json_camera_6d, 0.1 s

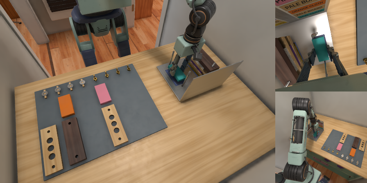R 194 -104 723, -6 53 84, -91 32 -26, 44. Base. Camera 605, 5 -53 -84
{"arm": {"position": [0.194, -0.104, 0.723], "rotation": [0.412, 0.783, -0.466, -0.909, 0.322, -0.264], "gripper": 0.044}, "base": [0.000, 0.000, 0.000]}

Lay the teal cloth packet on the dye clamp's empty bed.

{"arm": {"position": [0.192, -0.094, 0.739], "rotation": [0.412, 0.781, -0.470, -0.910, 0.322, -0.262], "gripper": 0.037}, "base": [0.000, 0.000, 0.000]}
